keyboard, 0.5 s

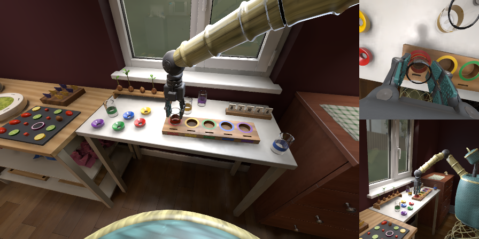R -21 413 514, 0 100 -1, 97 0 -23, 51. Base. Camera 1296, 0 67 75, 100 0 0

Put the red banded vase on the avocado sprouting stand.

> r1 z17
